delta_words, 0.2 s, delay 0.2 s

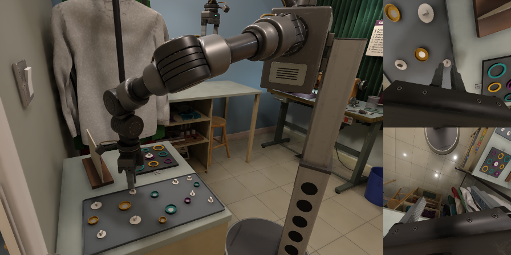R 88 16 1169, 0 100 0, -52 0 -86, 110. L -183 458 611, 0 100 0, -2 0 100, 18. Base. Camera 504, 1 38 92, 100 -3 0

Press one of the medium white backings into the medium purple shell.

R right 0 L left 1 down 16 B500500500
